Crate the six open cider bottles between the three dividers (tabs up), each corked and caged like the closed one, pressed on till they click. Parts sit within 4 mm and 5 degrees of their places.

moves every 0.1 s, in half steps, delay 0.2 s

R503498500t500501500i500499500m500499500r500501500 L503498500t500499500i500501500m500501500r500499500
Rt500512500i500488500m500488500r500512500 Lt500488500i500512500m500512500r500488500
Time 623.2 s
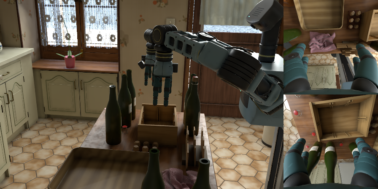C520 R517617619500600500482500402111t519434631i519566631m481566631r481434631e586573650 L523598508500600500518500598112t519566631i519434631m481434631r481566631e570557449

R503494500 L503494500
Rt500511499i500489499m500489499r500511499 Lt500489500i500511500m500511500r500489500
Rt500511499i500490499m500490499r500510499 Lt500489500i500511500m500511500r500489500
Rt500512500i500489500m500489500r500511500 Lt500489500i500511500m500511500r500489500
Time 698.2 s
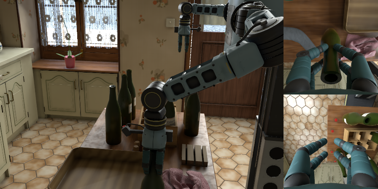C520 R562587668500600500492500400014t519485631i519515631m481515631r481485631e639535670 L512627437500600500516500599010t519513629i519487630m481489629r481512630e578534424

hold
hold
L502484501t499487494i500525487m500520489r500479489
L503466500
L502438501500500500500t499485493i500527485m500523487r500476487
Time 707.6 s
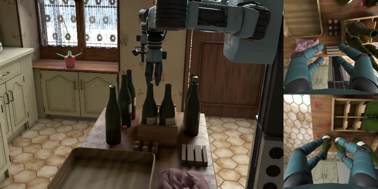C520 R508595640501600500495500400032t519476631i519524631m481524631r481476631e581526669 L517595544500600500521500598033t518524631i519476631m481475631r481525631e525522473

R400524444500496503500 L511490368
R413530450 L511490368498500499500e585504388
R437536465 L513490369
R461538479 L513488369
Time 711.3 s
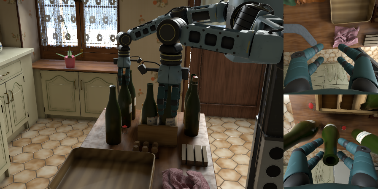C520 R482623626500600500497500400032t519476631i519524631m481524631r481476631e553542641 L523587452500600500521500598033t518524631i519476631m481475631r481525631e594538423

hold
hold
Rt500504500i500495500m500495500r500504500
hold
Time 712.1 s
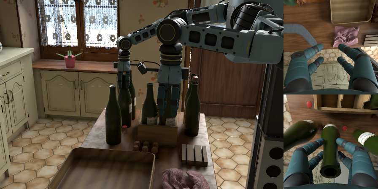C520 R482627626500600500497500400024t519480631i519520631m481520631r481479631e553544640 L523587452500600500521500598033t518524631i519476631m481475631r481525631e594538423

Rt500504500i500495500m500495500r500504500
Rt500499500i500500499m500495500r500504500
Ri500501500m500500499r500504500
Rm500500499r500502500
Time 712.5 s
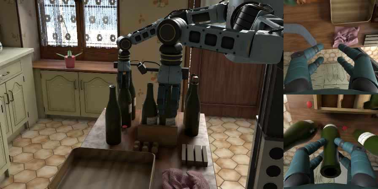C520 R482627626500600500497500400015t519484631i519516631m481515631r481484631e553544640 L523587452500600500521500598033t518524631i519476631m481475631r481525631e594538423

Rt500508498i500487496m500486495r500511496
Rt500517494i500474488m500474488r500523489
Rt500519491i500469483m500470483r500527484
Rt500516493i500473486m500477488r500521488
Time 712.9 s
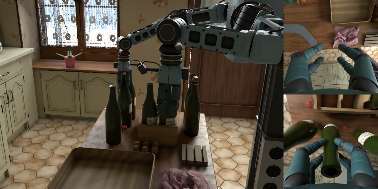C520 R482627626500600500497500400014t519485630i519515631m481512630r481488630e553544640 L523587452500600500521500598033t518524631i519476631m481475631r481525631e594538423

Rt499517492i500471484m500475486r500523486
R505498503t499519491i500468481m500473484r500525485
Rt499520490i500466480m500473483r500525485
Ri500467480
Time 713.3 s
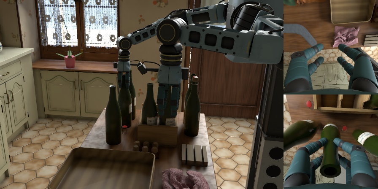C520 R482627626500600499497499400011t520486630i519514631m481509630r481491629e553544640 L523587452500600500521500598033t518524631i519476631m481475631r481525631e594538423

hold
hold
R503486502m500476485r500523486
R503468502
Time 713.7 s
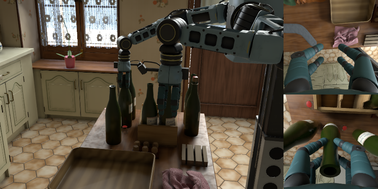C520 R482627626499600499497499400011t520486630i519514631m481506629r481493629e553544640 L523587452500600500521500598033t518524631i519476631m481475631r481525631e594538423

R504444501t498518491i500470482m500481488r500520488
R507418497t498520490i500467480m500478486r500522486
R515388493500502500500i501466478
R522374486i501466479r501522487e513440529 Le496500499
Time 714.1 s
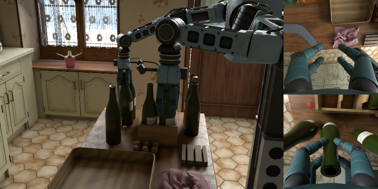C520 R482622626500600500497500400011t520486630i519514631m481505629r481493628e553542642 L522587453500600500521500598033t518524631i519476631m481475631r481525631e594538423

R531378480500504500500m501479487r501522487e517436532
R539392476e519442528
R548410470
R560422464500502497500
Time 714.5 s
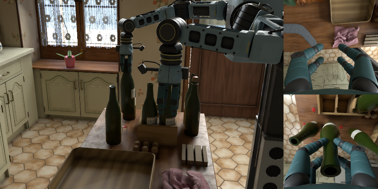C520 R486603624499600500495500400011t520486630i519514631m481505629r481494628e557532648 L523587452500600500521500598033t518524631i519476631m481475631r481525631e594538423

R570438457500504497500i501467479m501479487r501521488
R580450449
R588462445e529482525
R589468443500502500500i501467479m501479487r501521488e525482520
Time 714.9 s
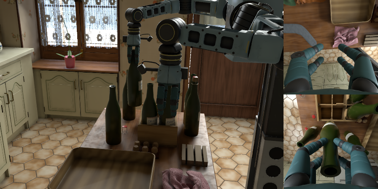C520 R496591617499600500494500400011t520486630i519514631m481505629r481494628e562525654 L523587453500600500521500598033t518524631i519476631m481475631r481525631e594538423

R582480448i501467479m501479487r501521488e518484513
R569490456498502499500i501466479m501479487r501520488e511492508
R549504469i501466479m501479487r501520488e503500502
R533512482498502499500t498521489i501466478m501479487r501520487e498504499
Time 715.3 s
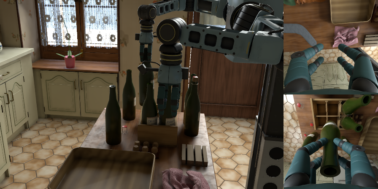C520 R511588608499600501493501400011t520486630i519514631m481505629r481494629e567522659 L523587452500600500521500598033t518524631i519476631m481475631r481525631e594538423

R519510491i501466478m502479487r502520488
Ri501466478m502479487r502520488
R506494499i502466478m502479487r502520488
Ri502466478m502479487r502520488
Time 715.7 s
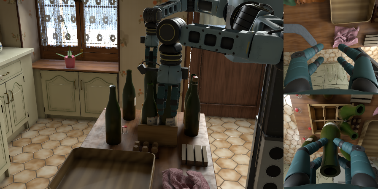C520 R516591605499600500492500400011t520486630i519514631m481505629r481494629e568523660 L523587452500600500521500598033t518524631i519476631m481475631r481525631e594538423

Ri502466478m502479487r502520488
Ri502466478m502480487r502520488
Ri502466478m502480487r502520488
Ri502466477m502480487r502520488
R506490499i502466478m502480488r502520489
R506490499501500498500i502466478m502480488r502520489
Ri502466478m502480488r502519489
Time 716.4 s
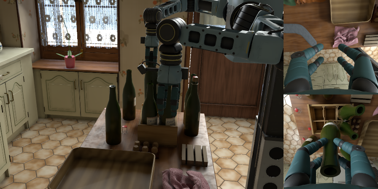C520 R516591605499600500492500400011t520486630i519514631m481505629r481494629e568523660 L523587452500600500521500598033t518524631i519476631m481475631r481525631e594538423

Ri502466478m502480488r502519489
Ri502466478m502480488r502519489
Ri502466477m502480488r502519489
R503500500499500502500i502466477m502480488r502519489
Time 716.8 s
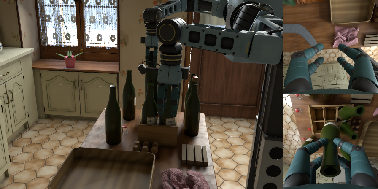C520 R516591604500600500492500400011t520486630i519514631m481505629r481494629e568523660 L523587452500600500521500598033t518524631i519476631m481475631r481525631e594538423

R500518500498500506500i502466477m502480488r502519489
R500542500500500507500t497521489i502466477m503480488r503519489
R500562500i502466477m503480488r503519489
R502578501i502466477m503480488r503519489
